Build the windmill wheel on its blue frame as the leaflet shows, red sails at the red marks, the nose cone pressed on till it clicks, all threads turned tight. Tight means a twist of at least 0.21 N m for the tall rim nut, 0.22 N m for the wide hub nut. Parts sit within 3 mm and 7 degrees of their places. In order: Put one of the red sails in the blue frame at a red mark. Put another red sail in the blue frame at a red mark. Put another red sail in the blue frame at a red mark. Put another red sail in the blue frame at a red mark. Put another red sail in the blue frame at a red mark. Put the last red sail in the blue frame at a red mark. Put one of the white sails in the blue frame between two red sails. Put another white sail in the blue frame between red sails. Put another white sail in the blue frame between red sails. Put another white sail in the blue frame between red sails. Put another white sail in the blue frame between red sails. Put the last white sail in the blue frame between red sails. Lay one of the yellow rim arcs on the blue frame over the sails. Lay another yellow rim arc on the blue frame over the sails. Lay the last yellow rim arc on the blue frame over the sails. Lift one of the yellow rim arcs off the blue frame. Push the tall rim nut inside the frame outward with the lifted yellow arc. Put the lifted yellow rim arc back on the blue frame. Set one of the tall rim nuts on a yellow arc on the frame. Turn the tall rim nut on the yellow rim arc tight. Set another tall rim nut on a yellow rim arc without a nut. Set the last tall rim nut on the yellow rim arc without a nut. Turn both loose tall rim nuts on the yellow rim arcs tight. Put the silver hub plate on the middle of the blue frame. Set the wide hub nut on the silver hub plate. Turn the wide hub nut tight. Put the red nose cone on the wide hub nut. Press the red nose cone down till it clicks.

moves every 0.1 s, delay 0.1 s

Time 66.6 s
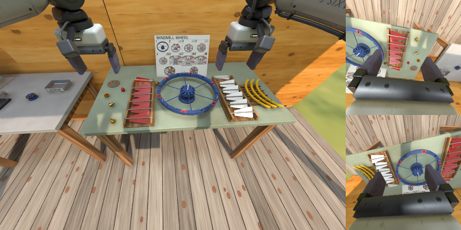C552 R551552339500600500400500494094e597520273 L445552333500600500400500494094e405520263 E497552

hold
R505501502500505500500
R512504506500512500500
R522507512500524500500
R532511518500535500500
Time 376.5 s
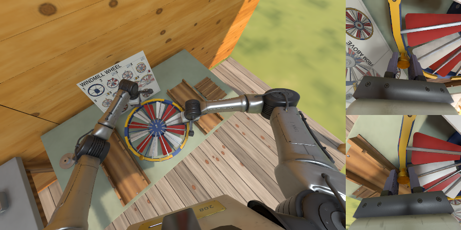C569 R525676306499600500400499492026e602603299 L445676336501600500499500400026e422623258 E485569

R501500500499558500500 L500500500501562500500e490489504
R501500500500558500500 L500500499501562500500
R501500500500558500500 L500500499501561500500
R501500500500559500500 L500500499501561500500
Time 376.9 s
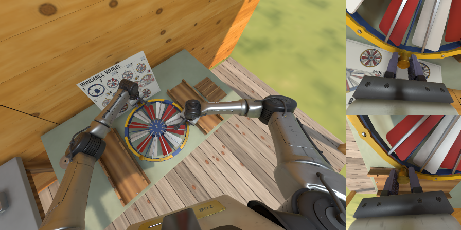C569 R525676306499600500433500574026e603610294 L445676336500600500417500445027e418618260 E485569

R501500500500559500500 L500500499500562500500
R501500500500558500500 L500500499500562500500
R501500500500558500500 L500500499500562500500e493489504
R501500500499558500500 L499500499500561500500
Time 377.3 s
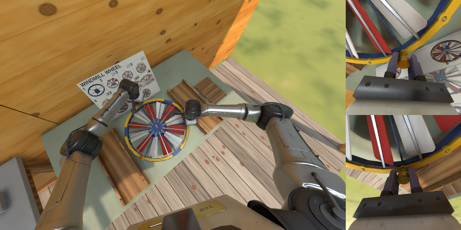C569 R525676306499600501499499600026e604615291 L446676336500600500402500518026e417616261 E485569

R501500500499559501500 L499500499500561500500
R501500500500558500500 L499500499500561500500
R501500500500558500500 L499500499500562500500
R501500500499558500500 L499500499500562500500
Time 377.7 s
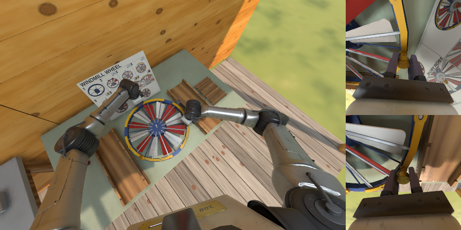C569 R525676306500600501573500569026e604621286 L446676336500600500450500587026e415612262 E485569

R501500500499559500500 L499500499501561500500e495491503
R501500500500559500500 L499500500501561500500
R501500500500558501500 L499500500501561500500
R501500500500558501500 L499500500501561500500
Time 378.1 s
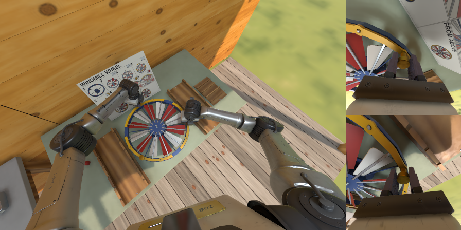C569 R525676306500600501599500483026e602630279 L446676336500600500544500590026e414608264 E485569

R501500500500558501500 L499500500501562500500
R501500500500559501500e492517484 L499500500501562500500
R501500500500559500500e495509491 L499500501501562499500
R501500500500558500500 L499500501501561499500
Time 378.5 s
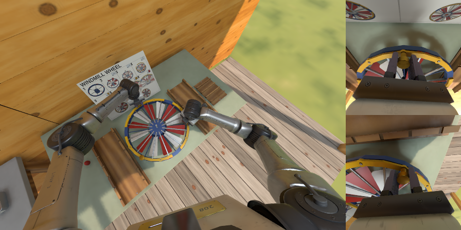C569 R525676306500600500562500422026e600636274 L446676336500600499594500535026e413607265 E485569

R501500500500542500500 L500500501501544499500
R500500500500520500500 L500500501501521499500
hold
hold
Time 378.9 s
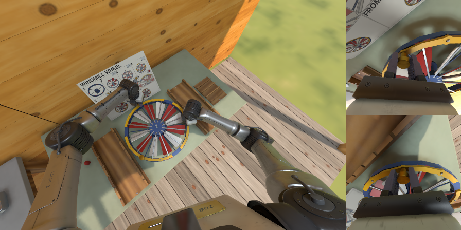C569 R525676306500600500519500402026e597639270 L445676336500600500599500485026e413605265 E485569

R501500500500499500510 L500500501500500499510
R501500500500499500507 L500500501500500499507
hold
hold
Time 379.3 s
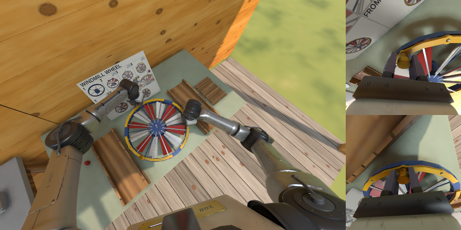C569 R525676306500600500519500402026e598639270 L445676336500600500599500485036e413605265 E485569

hold
hold
hold
R500500500
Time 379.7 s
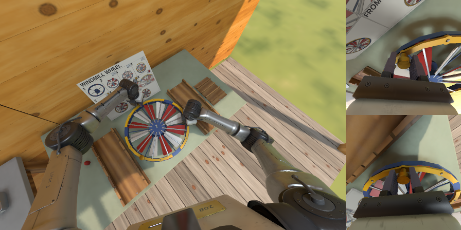C569 R525676306501600500520500402033e598639270 L445676336501600500599499485033e413605265 E485569

L500500500500499500500
R499500500500484500500 L500500500500482500500e499498501
R500500500500461500500 L500500500500459500500
R501500501500445500500 L500500500500444500500
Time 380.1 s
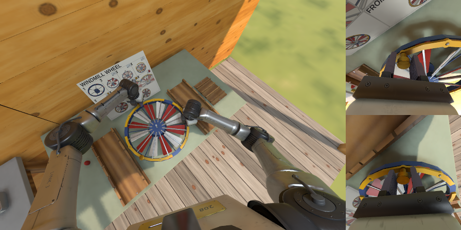C569 R525676306501600500543500410033e599637273 L445676336501600500599499511033e413605265 E485569

R500499501500441500500 L501500500499439500500
R500500500500441500500 L500500500499438500500
R499500500500441500500 L500500500499438501500
R500500500500441500500 L500500500499439500500e502504498
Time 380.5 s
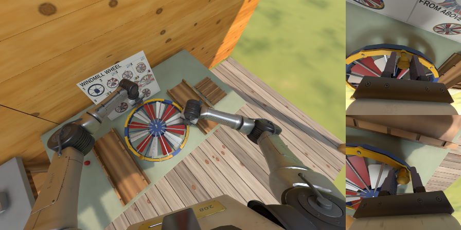C569 R525676306500600501596500471033e602629280 L445676336501600500556500583033e413608264 E485569

R500500500500442500500 L500500500500439500500
R500500500500442500500 L500500500500438500500
R500500499500441500500 L500501499499438500500
R500499500500441500500 L500500500499439500500
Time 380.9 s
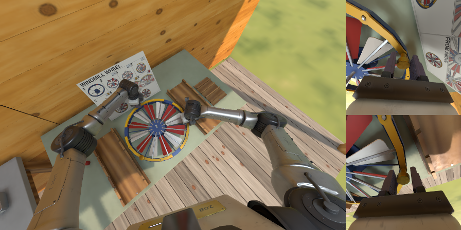C569 R525676306500600501586500551033e604622286 L445676336501600500473500596033e414611263 E485569

R500499501500441500500 L500500500499438500500e502506498
R500500500500441500500 L500500500499438500500
R500500500500441500500 L499500500499439500500
R500500500500441500500 L500500500499439500500
